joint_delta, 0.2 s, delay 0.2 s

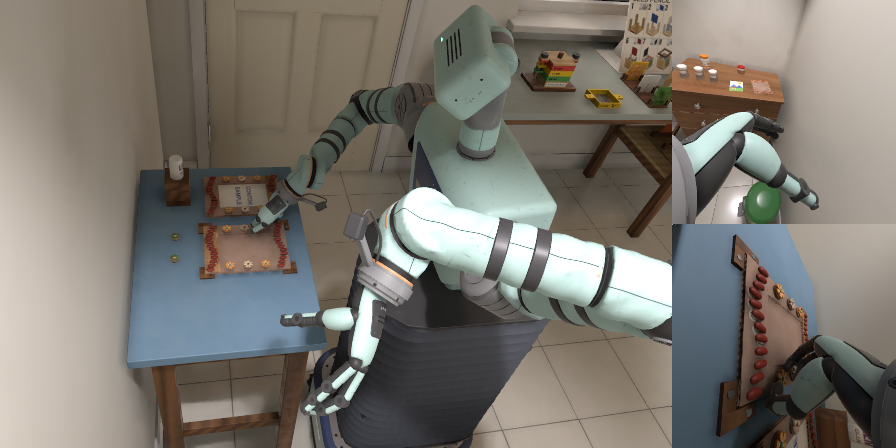R joints 12 59 -37 129 30 -67 35, 399 -246 7, 27 -31 -91, 75 66 0, 10, tips 14 23 91, 15 54 92, 6 37 57. L joints 40 139 -8 127 -116 88 -40, 425 412 479, 83 -2 -55, 16 -95 28, 81, tips 13 10 103, 18 -89 104, 3 -89 105. Torso joints 215. Base. Camera 512 722 1023, -22 -67 -71, -98 17 13

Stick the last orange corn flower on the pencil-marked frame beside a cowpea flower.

R500499500499499500500510t499494500i499507500m500500503 L499500501500500500500500
